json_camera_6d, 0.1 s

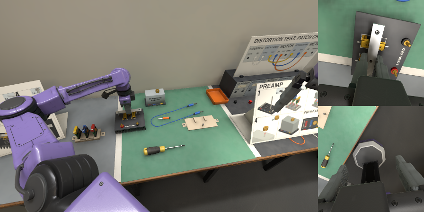R 337 21 311, 0 70 72, 81 42 -41, 94. L -164 22 733, 0 70 72, 17 71 -69, 17. Base. Head 36 46. Camera 623, 0 -70 -72
{"right": {"position": [0.337, 0.021, 0.311], "rotation": [0.588, -0.581, 0.564, 0.809, 0.421, -0.410], "gripper": 0.094}, "left": {"position": [-0.164, 0.022, 0.733], "rotation": [0.986, -0.119, 0.115, 0.165, 0.707, -0.688], "gripper": 0.017}, "base": [0.000, 0.000, 0.000], "head": [0.627, 0.799]}

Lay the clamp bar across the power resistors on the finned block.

{"right": {"position": [0.337, 0.021, 0.311], "rotation": [0.588, -0.581, 0.563, 0.809, 0.422, -0.410], "gripper": 0.094}, "left": {"position": [-0.165, 0.028, 0.740], "rotation": [0.985, -0.124, 0.119, 0.172, 0.706, -0.687], "gripper": 0.000}, "base": [0.000, 0.000, 0.000], "head": [0.626, 0.799]}
